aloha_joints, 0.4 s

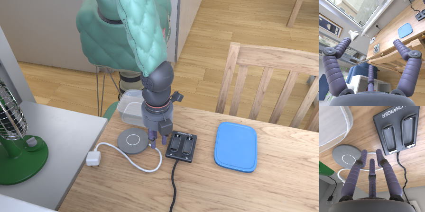R joints 55 22 24 103 -38 19 61, 289 -521 36, 0 0 -100, 99 16 0, 26. L joints 10 18 29 103 84 66 5, 525 20 361, 29 -95 -7, -89 -24 -38, 102. Torso joints 254. Camera 417 -962 631, -19 69 -70, 96 27 0
[0.178, 0.311, 0.503, 1.789, 1.471, 1.155, 0.087, 1.00, 0.953, 0.387, 0.413, 1.795, -0.663, 0.324, 1.070, 0.26, 0.254]

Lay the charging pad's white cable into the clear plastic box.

[0.179, 0.311, 0.503, 1.789, 1.471, 1.155, 0.087, 1.00, 0.961, 0.430, 0.454, 1.741, -0.717, 0.298, 1.136, 0.26, 0.255]
